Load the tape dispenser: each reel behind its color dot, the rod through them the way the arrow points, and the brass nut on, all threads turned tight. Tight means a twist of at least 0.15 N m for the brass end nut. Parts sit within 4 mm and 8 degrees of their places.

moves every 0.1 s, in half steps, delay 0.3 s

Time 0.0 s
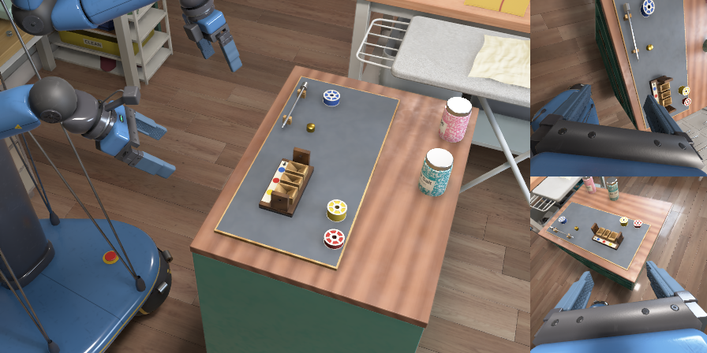C547 R454708454569570519526500403094e335682438 L475717537530595499564479426094e380681530

hold
B501503500
B503512500
B505523499
B507534499
B510543499
B512551498
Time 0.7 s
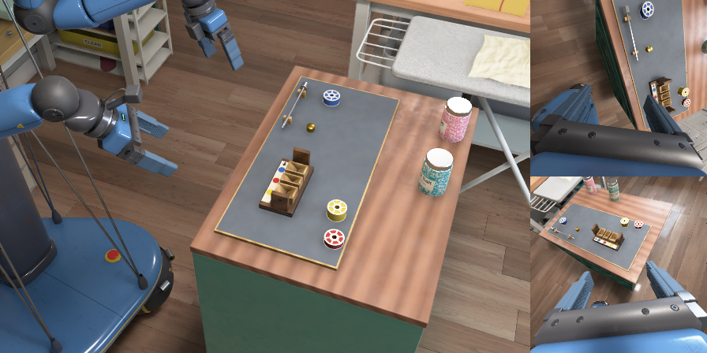C547 R455708456569570519526500404094e337682440 L477716538530595499564479426094e382681532

B513556498
B513558498
B513558498
B513556498
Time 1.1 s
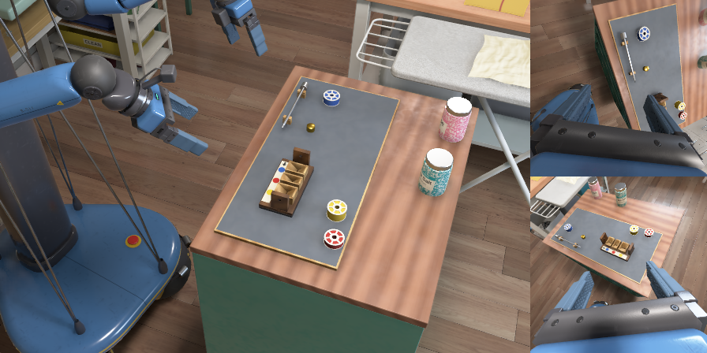C547 R472708473569570518526500403094e353682458 L494717556530595499564479426094e399681550

B512552498
B511546499
B509538499
B506529499
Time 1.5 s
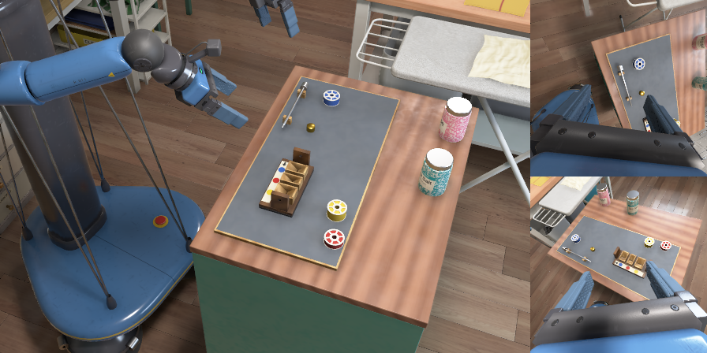C547 R490708492569570518525500403094e371682477 L512717574530595498563479425094e417681569

B504518499
hold
hold
hold
